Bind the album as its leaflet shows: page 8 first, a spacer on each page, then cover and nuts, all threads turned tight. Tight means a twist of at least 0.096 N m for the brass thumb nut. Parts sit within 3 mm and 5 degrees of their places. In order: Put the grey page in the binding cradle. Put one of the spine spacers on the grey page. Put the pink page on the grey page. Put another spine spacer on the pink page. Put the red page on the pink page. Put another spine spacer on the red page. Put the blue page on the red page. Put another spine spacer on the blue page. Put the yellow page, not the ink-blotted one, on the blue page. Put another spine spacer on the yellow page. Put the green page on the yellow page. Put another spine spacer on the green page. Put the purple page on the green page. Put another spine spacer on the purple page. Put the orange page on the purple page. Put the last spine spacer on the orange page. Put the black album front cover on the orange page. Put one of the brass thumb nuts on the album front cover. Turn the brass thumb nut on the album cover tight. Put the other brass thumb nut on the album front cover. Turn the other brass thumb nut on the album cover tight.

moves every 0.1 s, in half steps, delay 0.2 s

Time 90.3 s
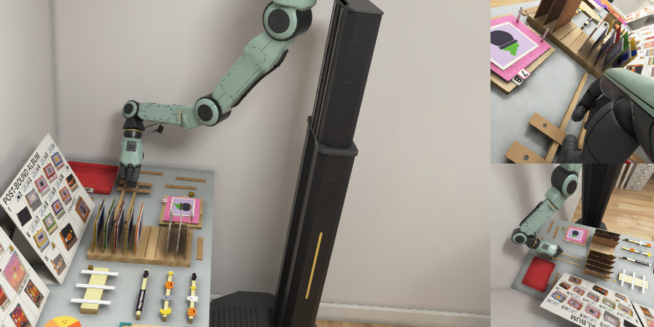C527 R433755687500600500506500400012t522534629i523579630m508553590r487548580e497670678

R498512500
R496524499500502500500
R494530499500504500500
R497530497
R498524500
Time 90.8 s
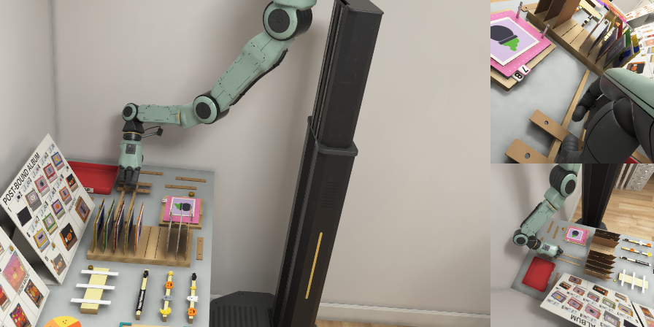C527 R432761686500600500505500400012t522534629i523579630m508553590r487548580e495668679

R500518500
R500508500
hold
hold
Rt500503500i500497500
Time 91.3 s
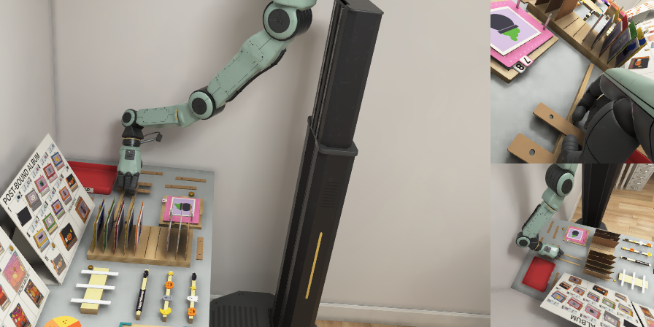C527 R432764686500600500505500400012t522534629i523578630m508553590r487548580e492667680

Rt500505500i500495500
hold
Ri500495500
Ri500496500
Rt500498500i500500501
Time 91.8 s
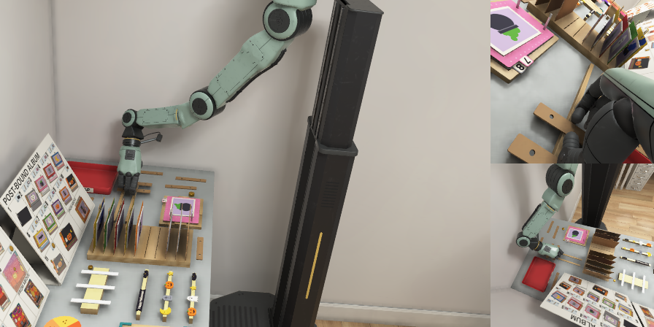C527 R432764686500600500505500400005t522539629i524574630m508553590r487548580e492667680

R500502500t500499499i500499499m500500499r500500499
Rt501503498i501495498m500500497r500500497
Rt501506498i501493498m500499496r500500496
Ri501494498m500500496
Rm500500496r500500496
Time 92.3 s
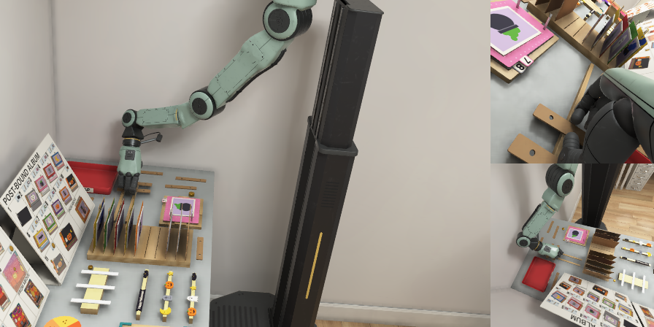C527 R432764686500600500505500400005t522538628i524572630m508552587r487549578e492667680

Rm500500496
Rm500500496r500500497
Rm500500496r500501497
hold
R500496500m500500496r500501497
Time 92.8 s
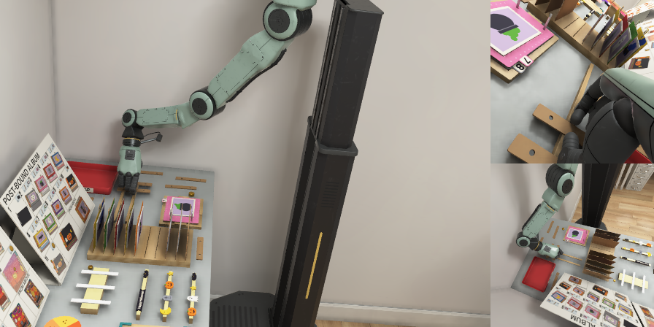C527 R432764686500600500505500400005t522538629i524572630m508552580r487549572e492667680

R500484500e500484500
R500466500m500501497r500501497e500466500
R500452500e502460499
R500450500e507464498
R500456500m500501500r499501499e502464499
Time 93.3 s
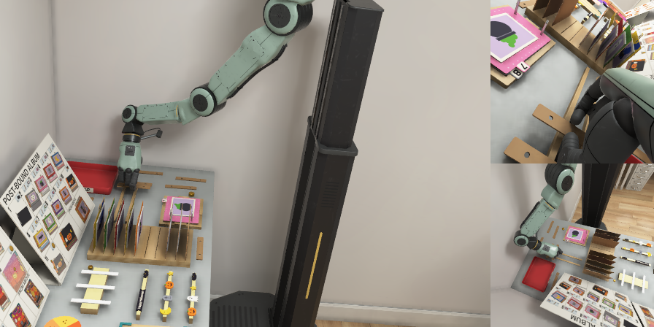C527 R432755686500600500505500400005t522538629i524571630m508553576r487551568e493661680

R500468500e498460501
R500482500e490458506
hold
R500500500
hold
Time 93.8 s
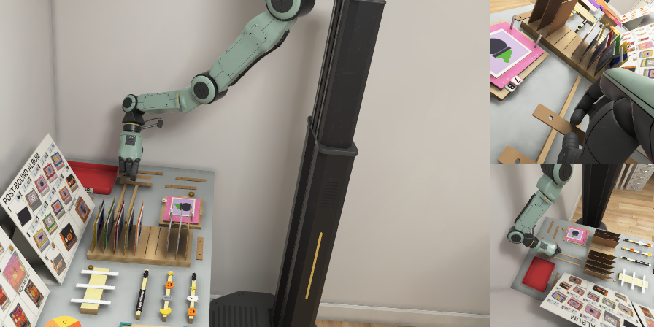C527 R432749686500600500504500400006t522538629i524571630m508554576r486551567e492652680

hold
R502498499
R514498487500502500500
R529498474498502500500
R545496462496502499500
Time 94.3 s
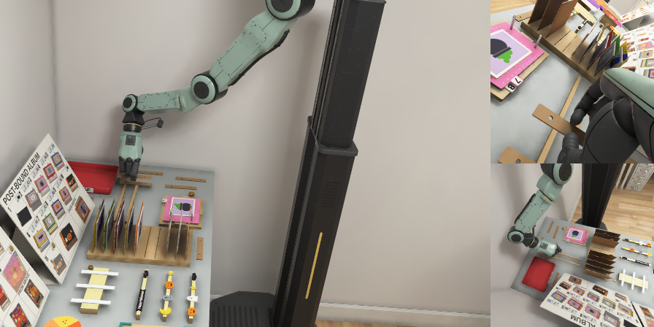C527 R433749685500600500504500400006t522538629i524571630m508554576r486551567e495654679

R555494452496502499500
R569494441494502499500
R577494433495502497500
R582494430495502497500
R585494427492504498500
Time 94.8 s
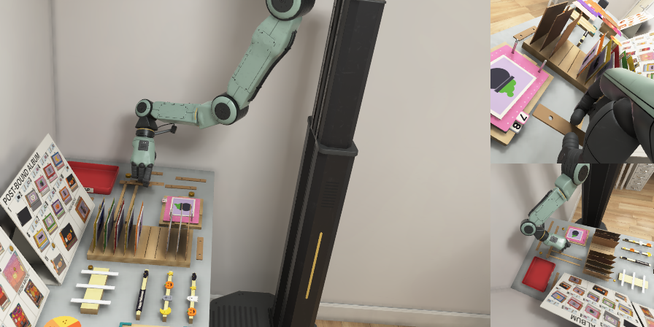C527 R450747671501600496502496400006t522538629i524571630m508554576r486551567e516666666

R587494425490504498500
R587494425493502496500
R581496432493502496500
R572502438492502498500
R549514455
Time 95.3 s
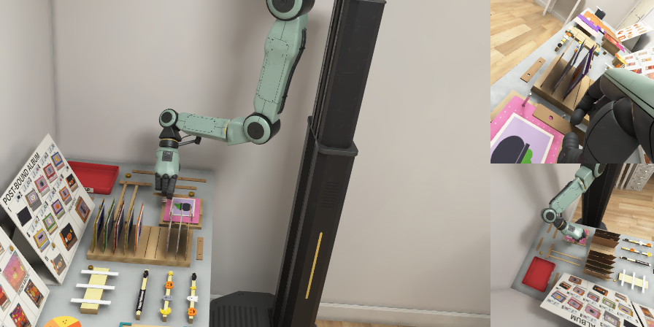C527 R473746651503599490499490400006t522538629i524571630m508554576r486551567e542671652

R523528475
R507526489
hold
hold
hold
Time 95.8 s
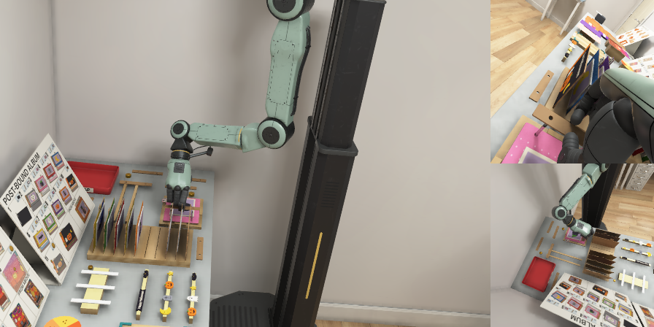C527 R480750644503599488498488401006t522538629i524571630m508554576r486551567e549671649

R500500500
R499506504500502502500
R499510506499502504500
R499510504499500504500
R500508500
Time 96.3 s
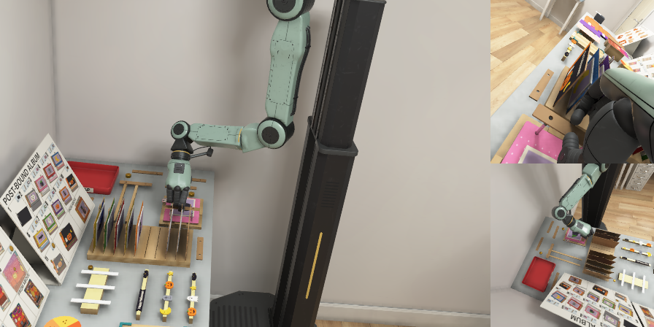C527 R480751645502599488498488401006t522538629i524571630m508554576r486551567e549671649

R500506498
R500504498502498500500
R500502498
R499502496500498500500
R499502496
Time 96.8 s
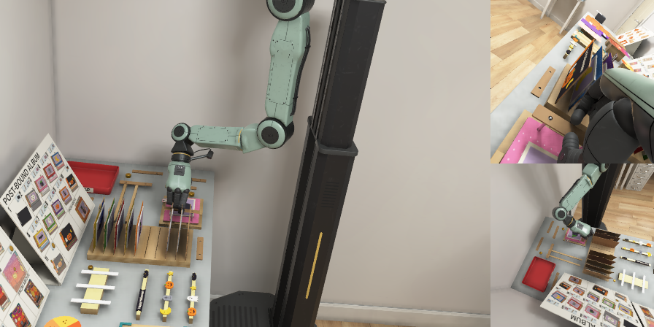C527 R480753645501599488499488401006t522538629i524571630m508554576r486551567e549671649

R501502496500498500500
R500502500
R499504504500502500500
hold
hold
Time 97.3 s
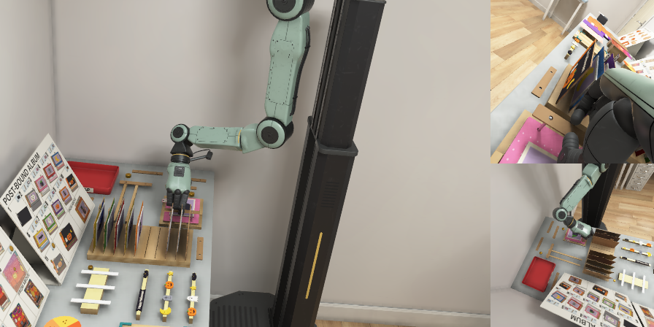C527 R480754644501599488499488401006t522538629i524571630m508554576r486551567e548671650

R502500500
hold
hold
R500504500
R500508500
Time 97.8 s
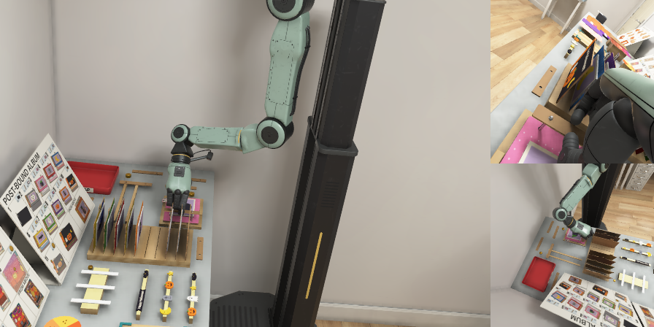C527 R480754644501599488499488401006t522538629i524571630m508554576r486551567e548671650

R500510500
R500510500
R500510500
R500510498
R500512498
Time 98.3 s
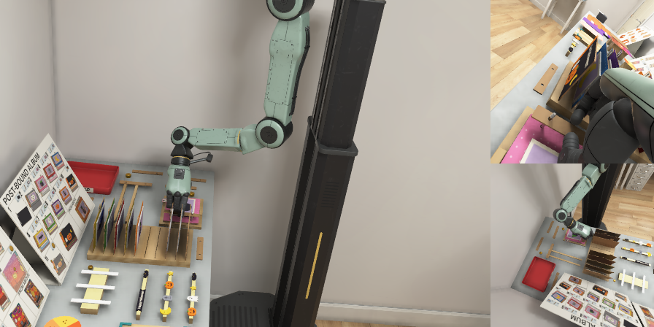C527 R480757644501599488499488401006t522538629i524571630m508554576r486551567e547671650

R500510500
hold
hold
R500500500
hold
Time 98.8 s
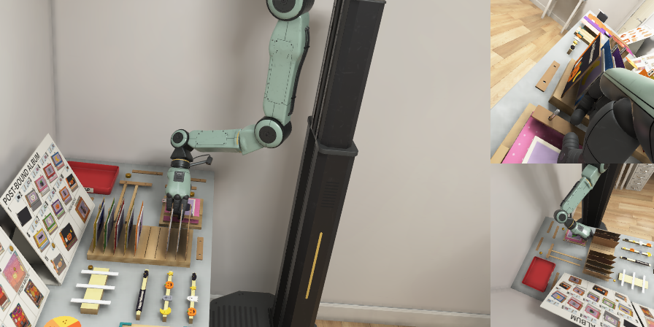C527 R480759644501599488499488401006t522538629i524571630m508554576r486551567e547671650

Rt500505498i501496499
R500502500t500502499i500499499
Rt500499500i500501500
hold
R500498500t500498500i500501500
R500484500t500497500i499504500m500499504r500498504
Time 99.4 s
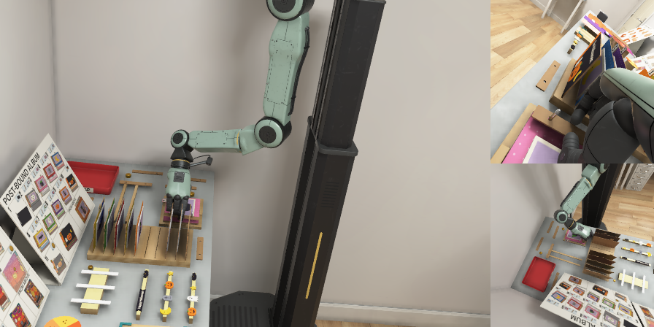C527 R480759644501599488499488401007t522537629i524572630m508554576r486551567e547671650

R499466504t500499500i499504500m500498508r501497507
R496446509499504498500m500498509r501497508
R485432517498508493500m500500508r500499507
R460436537497520481500m500500505r500500505
R438448557495532470500m500500504
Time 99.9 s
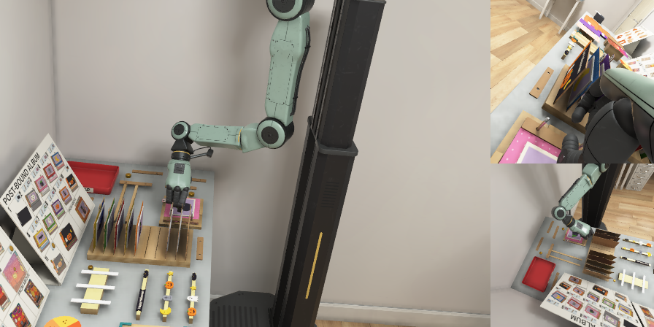C527 R478747646502599487496488401009t522536629i523576631m508552586r487548576e548671650

R433456561496534468500r500500502
R439460555497532472500
R455470540497524481500
R473480526499516487500
R489490512
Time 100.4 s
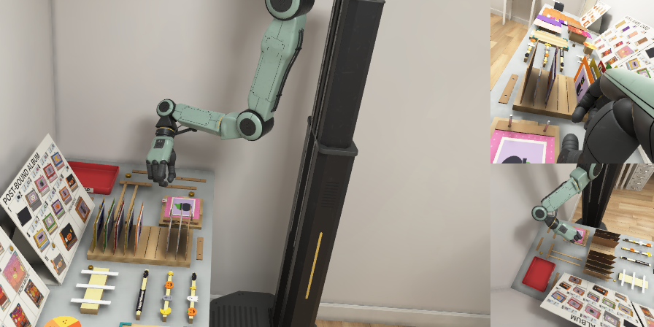C527 R464735660523595480465488407009t522536629i523576631m508552589r486548580e530670660

R497496503500502498500
hold
hold
hold
Rt501497505i499505507
Rt501485515i497520517
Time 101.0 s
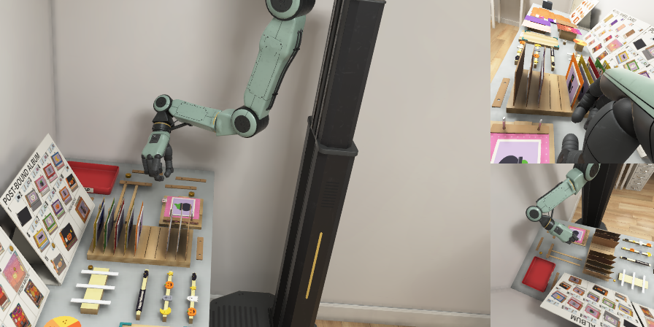C527 R462734662525595479461490408009t522536629i523577631m508552589r486548580e528670661

Rt502466520i496537518
Rt501460514i498537510
Rt499470504i500527500
Rt496484498
Rt496493498
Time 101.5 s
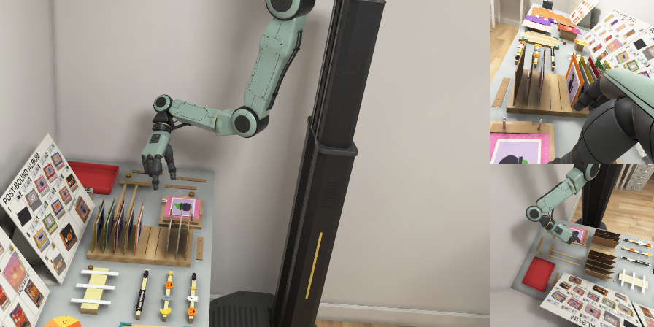C527 R462734662525595479461490408073t523494650i519621650m508552589r486548580e528670661

hold
Rt499502500i499500500
R497500497499502498500t500507501i500496500
R493500496497508495500t500510501i500493500
R487502493496512491500t500510500i500491500
R483502487493516488500t500510500i500491500
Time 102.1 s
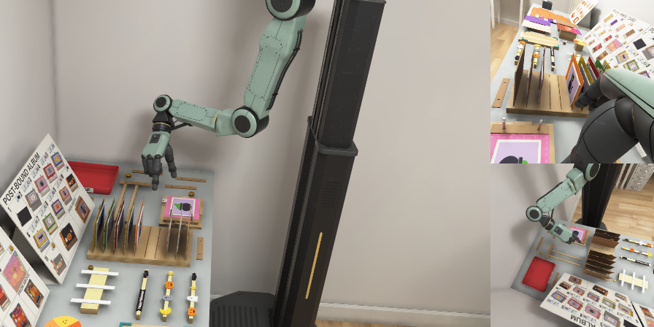C527 R461734661526594477459489410070t520495649i520616650m508552589r486548580e528669661

R479500484491522485500t500511500i500490500
R475500483490526483500t500511500i500489500
R473502483488526481500t500511500i500489500
R475502483488526481500t500510500i500489500
R473502483486528482500t500510500i500489500
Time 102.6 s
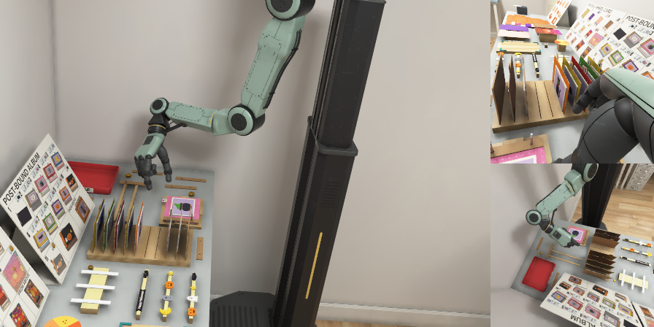C527 R456734657533587465441490420048t520510649i520602650m508552589r486548580e523668663

R476504481486528484500t500510500i500489500
R478502482485528486500t500509500i500489500
R477502484483528485500t500509500i501489500
R477504484483528485500t500510500i501489500
R477504484483528487500t500510500i501489500
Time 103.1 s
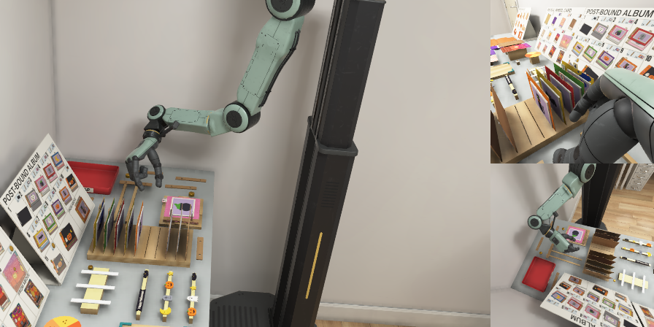C527 R449734650536573442419492441023t520526649i520583650m508552589r486548580e521668665

R479502484480528489500t500511500i500495500
R480502482480528491500t500510500i501495500
R480504482480528491500t500503499i501495499
R480506482480528491500t501511496i502485496m500500497r500501497
R480504481479528493500t500501500i500499500m500501500r501500500
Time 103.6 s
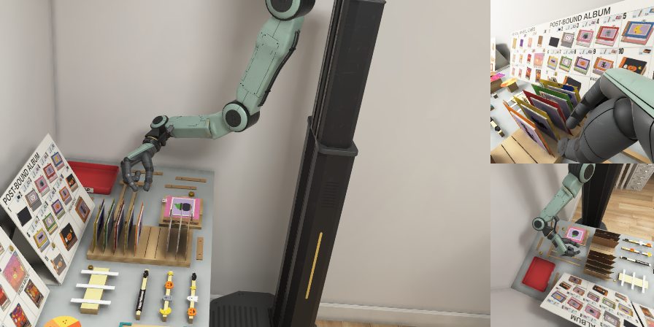C527 R443734645526558423407494463004t520540649i521573650m508552589r486548580e521668665

R479504478479528495500t500506499i500497499m500500499r500500499
R480504481481526495500t499494502i499507502m500500502r500500502
R484504483483522496500t500498501i500503501
R489502487486516497500i499504501r500500501
R490502489490512498500
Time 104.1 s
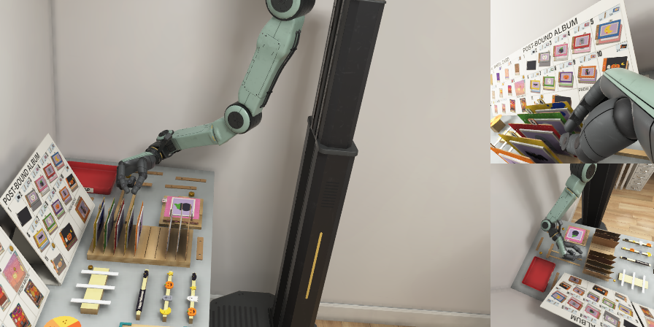C527 R436735639507538408401496490000t520542648i522569650m508552589r487549579e523668663

R493502494494508499500
hold
hold
R501502496
R502512486
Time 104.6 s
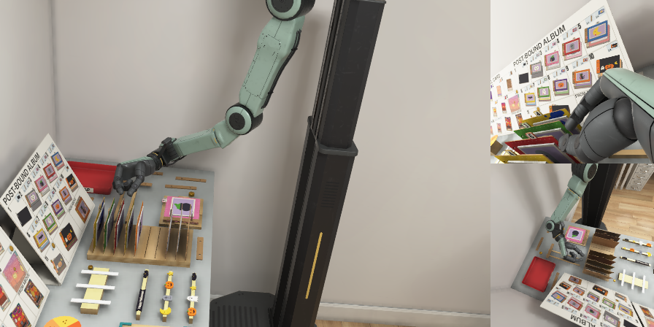C527 R434735638502534406400497497001t520542649i521571650m508552590r487549580e523669662

R500522475
R499524471
R502522469
R503518472
R502510476
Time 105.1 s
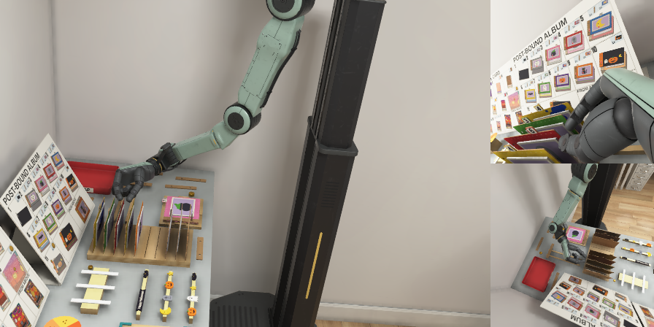C527 R434740631502534406400497496001t520542649i521571650m508552590r487549580e521668662

R501508480
R501506482
R499504487
hold
Rt500499500
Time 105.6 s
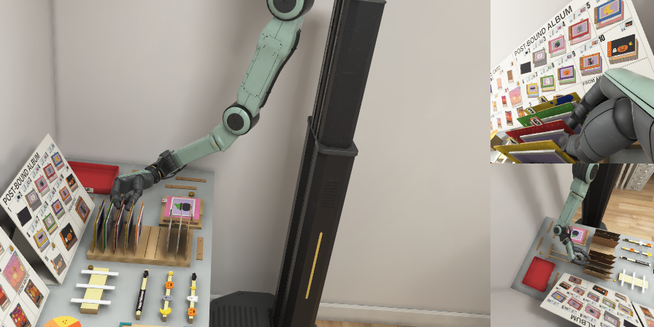C527 R434742626502534406400497496000t520542649i521571650m508552590r487549580e521668660

Rt499499500
Rt499502500
Rt499504500i500497500
Rt500504500
Rt500504500i500496500
Rt500504500i500496500
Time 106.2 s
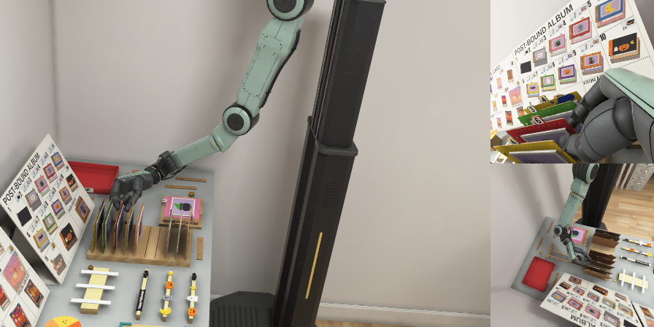C527 R434742626502534406400497497000t519545649i522569650m508552590r487549580e521668660

Rt501500500i500499500
Rt502511496i502490496m500500498r500500498
Rt503522491i504479491m500499496r500500496
Rt503529487i505473487
Rm500500496r500500496
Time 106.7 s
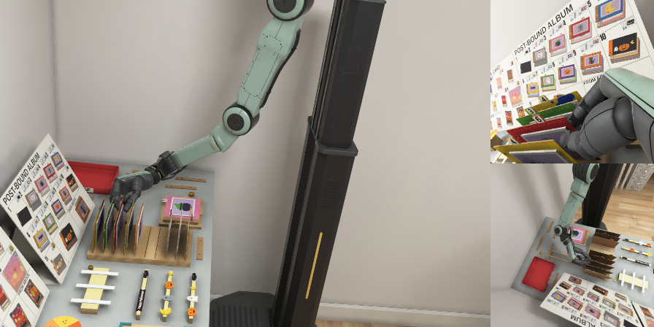C527 R434742626502534406400497497000t520548648i522566650m508552588r487549578e521668660

R500496500i505473487m500500496r500500497
R500482502m500500496r500500497
R499468504500502498500i505473487m500500496r500501497
R501460513500508492500
R502454523499514487500m500500496r500501497
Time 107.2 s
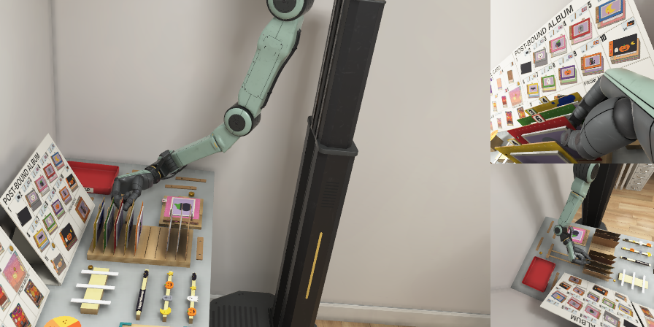C527 R434740626502534406400497497000t520549648i522566649m508552582r487549573e525669659

R503450536498516485500
R507448553497518479500t505526488m500501497r500501497
R512450573498516475500
R520464592500510475500
R527480606500504475500t506526489m500501499r500501499
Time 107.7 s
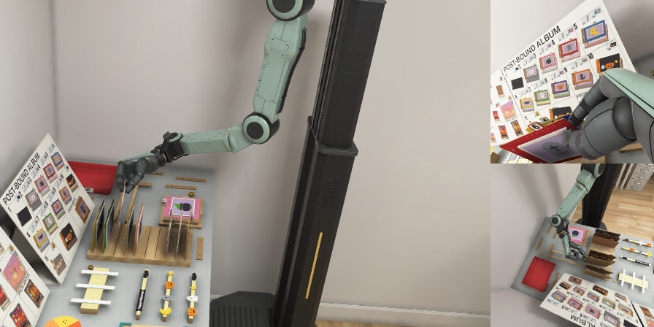C527 R435726637494534406402513511000t518550647i522566649m508553577r487550569e540671654

R532490609501502473500
R539498605502500468500
R548506587503498457500
R553514567505498450500
R557520545506500446500
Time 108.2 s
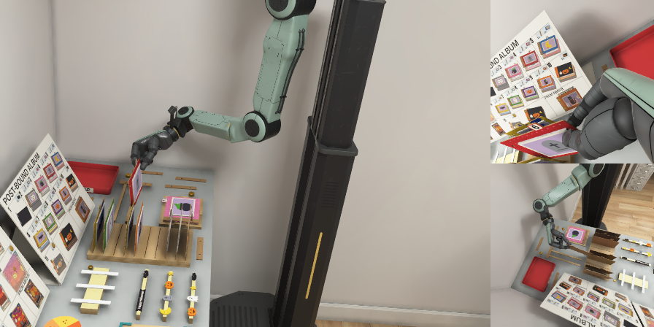C527 R445722665498536407410540517000t518549648i522565649m508554576r487551567e536671659

R557524529504500443500
R554528522504500443500
R552528522506498444500
R553528520504498443500t507527488
R547528518504500443500
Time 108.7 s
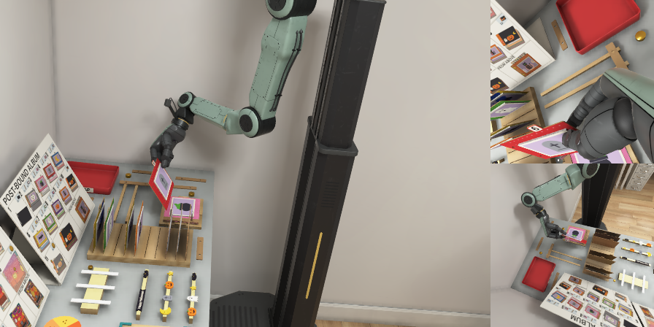C527 R461728676515536408442579522000t518549648i522565649m508554576r487551567e532670664

R534532513504500443500
R519536507504498445500
R507536504505498448500
R500532502505500454500
R498526500505500464500
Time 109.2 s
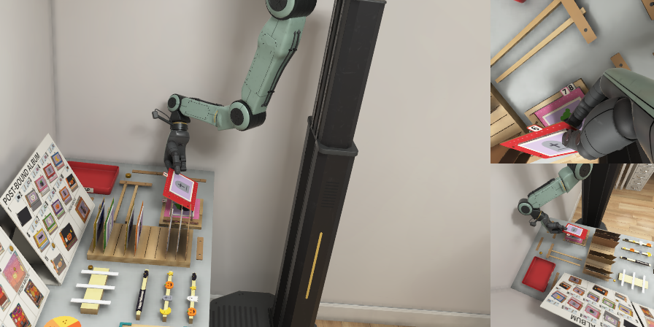C527 R472738680532525409496597525000t518549648i522565649m508554576r487551567e520666672

R499518498503498474500
R500508498502498486500
Rt508527488i505474488
R500500500502500499500
hold
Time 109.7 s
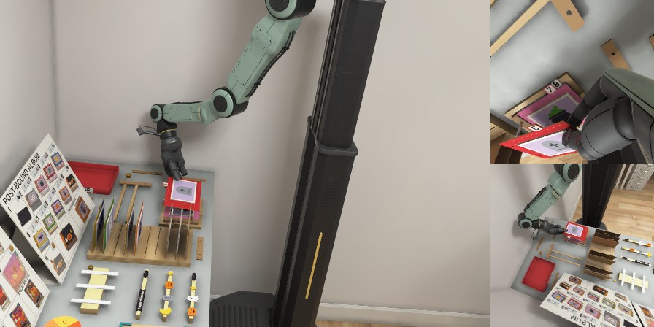C527 R471742680537520409516595527000t518549648i522565649m508554576r487551567e510662678

R500500500
hold
R500504500501502496500
R500510500501502490500
R500512500501502488500
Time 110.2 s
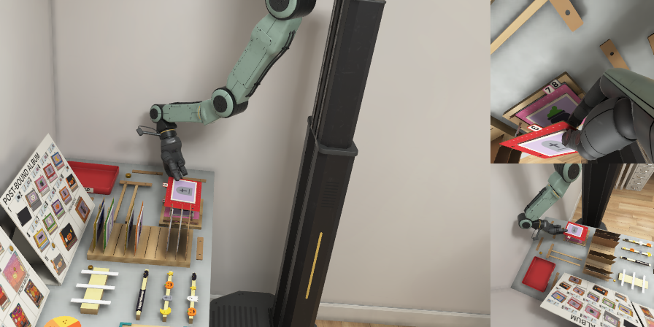C527 R471743679536520409519594528000t518549648i522565649m508554576r487551567e510662678

R500508502501502490500
R500504500t509528488i505475488
R500502500500500498500
hold
hold
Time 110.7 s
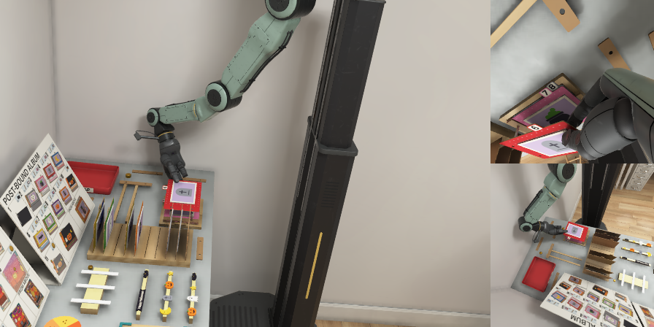C527 R471744680537517409525593528000t518549648i522565649m508554576r487551567e505658681

R498502501
R498504501501500502500
R500506502
R502506500
R500504498
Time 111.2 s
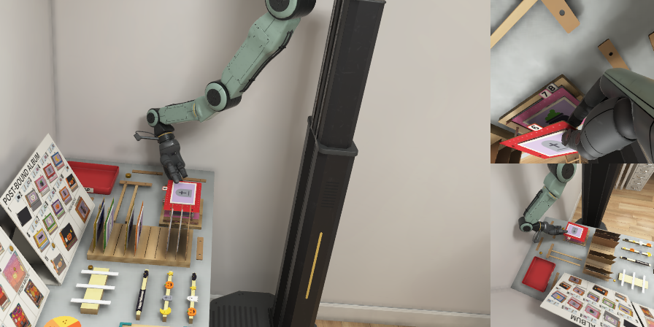C527 R471745680537518409524593528000t518549648i522565649m508554576r487551567e505658681

R499504496
R499504496
R501504496
R500502500
R498502501
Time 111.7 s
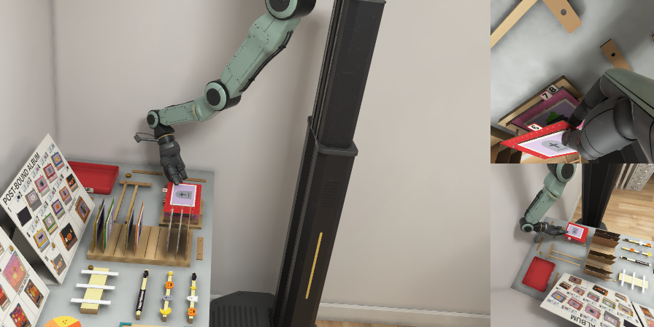C527 R471747679537518409524593528000t518549648i522565649m508554576r487551567e504658681

R497502503
R499504504
R501504502
R500506498
R500510498t510528487
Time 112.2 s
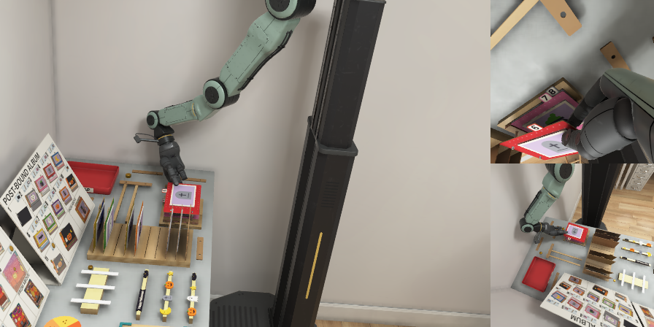C527 R471747680537518409524593528000t518549648i522565649m508554576r487551567e502657683

R500510500
hold
R500502500
hold
hold
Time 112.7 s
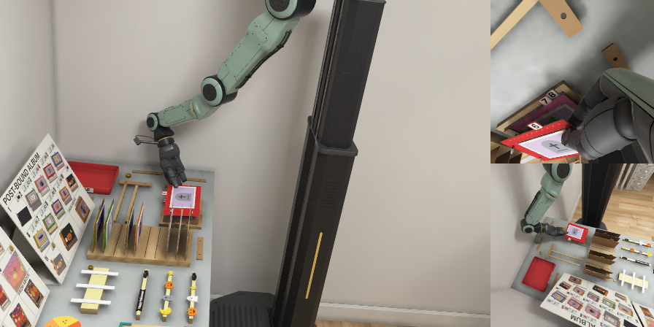C527 R471749679536518409524593528000t519549648i522565649m508554576r487551567e501656684

R500500498502500500500t507521492i503481492
R500500498504500501500t502507498i501493498
R500498498506500500500t500499500i500501500
R499498498508500500500
R501500496508500500500t501500500
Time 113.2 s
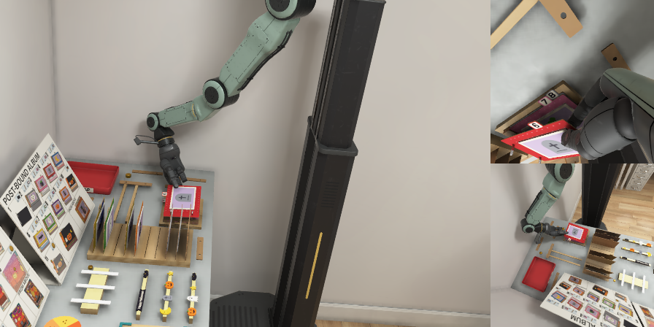C527 R471749679536521409524592531000t518548648i522567650m508554576r487551567e503658681

R501500496506500500500t501500500i500501500
R500498498506500500500t501498500i500503500
Rt501498499
R499498510502500500500i499502499
R497498522
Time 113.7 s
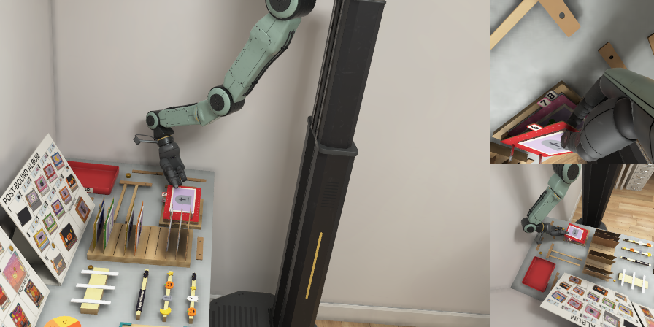C527 R471749679537527411524590537000t519545648i522570650m508554576r487551567e508661677

R495500528
R493498527i500499500
R491488520508498502500
R491476512515498506500t500499501i500499501m500500501r500499501
R491472504518498509500t500498501i500500501m500501504r500498506
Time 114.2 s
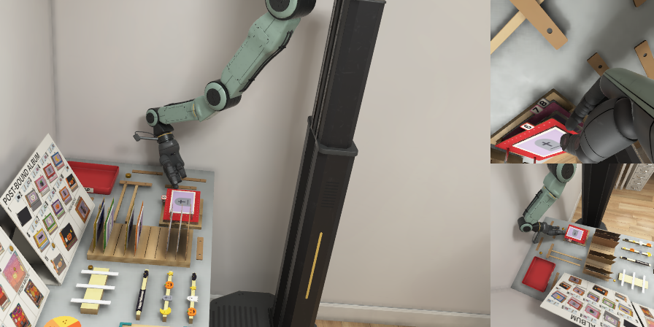C527 R470748685537530412523589539000t519544647i522570649m508554576r487551567e505659681

R493472496520498509500t500498501i500501501m500499505r500497508
R494472490520498509500t500498500i500501500m500499509r500498508
R495472488520498509500m500499505r500499506
R495472488522498510500m499502504r500500504
R498470483526496511500m499500503
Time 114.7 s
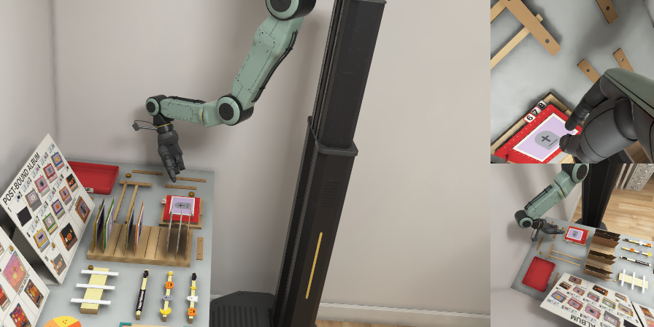C527 R467741685534550421514581557001t519542648i522571650m508553585r487548577e517666669

R500468475530496514500m500500503
R501468473530498514500r500500501
R502474478524498510500m500500502
R500482485516498508500
R500492494
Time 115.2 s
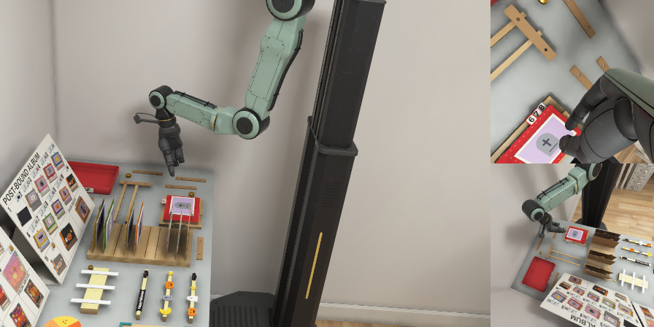C527 R467733680529574440503562578001t519541648i522571650m508553589r487548580e531670657

R500498498502500500500m500499501
hold
R500500500
Rt500499501i499502501
Rt500490503i498513503
Rt500472504i498531503
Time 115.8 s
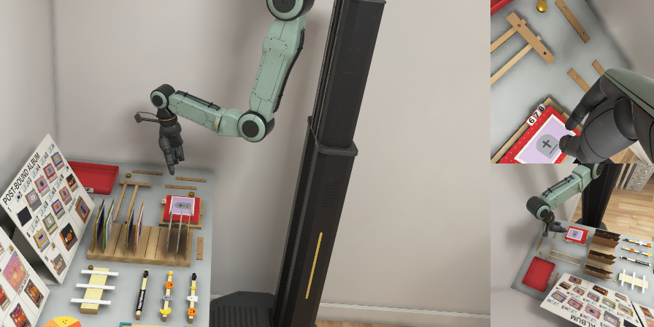C527 R467733680528576441503560580002t519541648i521572650m508552590r487548580e533671656

Rt501461501i498542499
Rt501460497i500540495
Rt501471495
hold
Rt500493498
